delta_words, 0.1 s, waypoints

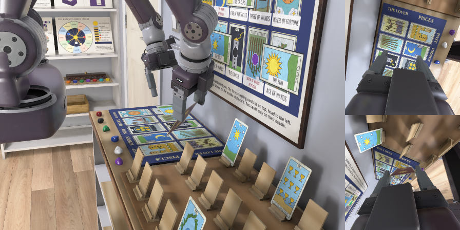R 46 271 814, -3 92 40, -64 29 -72, 70. L -11 316 1114, 25 91 -32, -91 11 -41, 79. Base. Camera 481, 1 34 94, 100 -2 0

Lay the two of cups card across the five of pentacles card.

R left 22 down 13 away 91 tipaway 5 cw 18 tipleft 19 close 1 L left 2 up 28 near 77 tipnear 9 tipleft 1 B500500500
